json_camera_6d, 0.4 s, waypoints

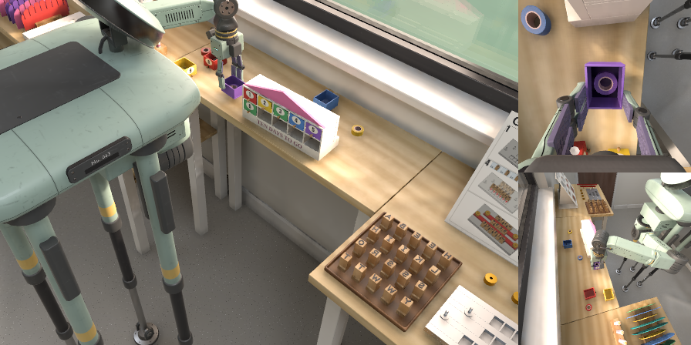R -90 -286 1547, 2 73 69, -73 48 -48, 49. Base. Camera 1862, 2 -70 -71
{"arm": {"position": [-0.090, -0.286, 1.547], "rotation": [0.680, 0.494, -0.541, -0.733, 0.479, -0.483], "gripper": 0.049}, "base": [0.000, 0.000, 0.000]}

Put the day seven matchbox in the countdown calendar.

{"arm": {"position": [-0.105, -0.285, 1.505], "rotation": [0.250, 0.651, -0.717, -0.968, 0.166, -0.187], "gripper": 0.044}, "base": [0.000, 0.000, 0.000]}
